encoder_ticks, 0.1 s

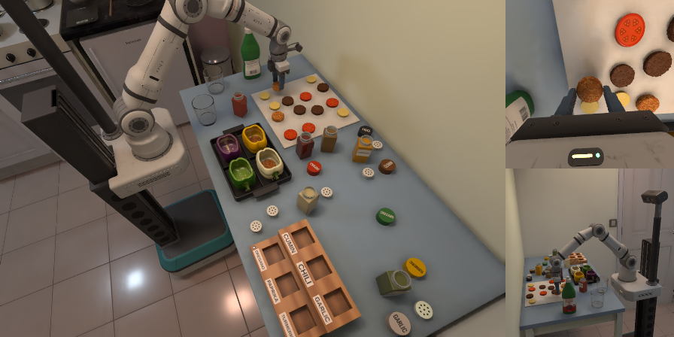R joints -5 40 87 0 53 8, 661 56 69, 0 -1 -100, -4 -100 1, 52. Torso joints 605. Base. Camera 195 -772 787, 19 53 -83, 90 -43 -7
1987,2501,3041,2044,2652,2138,52,605,0,0,2048

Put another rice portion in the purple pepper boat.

2009,2429,3122,2044,2644,2116,50,605,0,0,2048
